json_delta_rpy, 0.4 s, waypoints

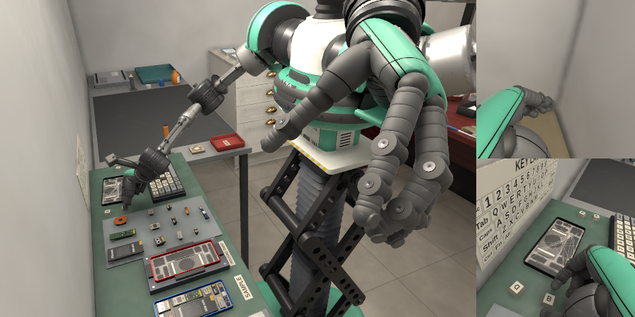R 518 -208 33, 41 1 -91, 2 -100 0, 14, tips 15 27 124, 15 67 125, 6 43 74, -10 40 67, -22 39 60. L 376 497 500, 73 6 -68, 4 -100 -5, 96, tips 15 12 123, 21 -106 124, 4 -106 125, -13 -107 122, -28 -104 102. Base. Camera 504 666 626, -33 -81 -49, -92 38 -2

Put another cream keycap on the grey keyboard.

{"right": {"position": {"x": 1.4, "y": -7.1, "z": -18.0}, "rotation": {"roll": 0.1, "pitch": 0.1, "yaw": 0.1}, "grip": 0.08, "thumb": {"thumb_x": 0.0, "thumb_y": 2.8, "thumb_z": -0.5}, "index": {"index_x": 0.0, "index_y": -3.7, "index_z": -0.5}, "middle": {"middle_x": -0.2, "middle_y": 0.5, "middle_z": 0.1}, "ring": {"ring_x": 0.0, "ring_y": 0.0, "ring_z": -1.0}, "little": {"little_x": 0.2, "little_y": 0.0, "little_z": 0.1}}, "left": {"position": {"x": 0.7, "y": 0.6, "z": 0.4}, "rotation": {"roll": 0.0, "pitch": -0.1, "yaw": 0.0}}, "base": {"forward": 0.0, "left": 0.1, "turn_left": 0.0}}
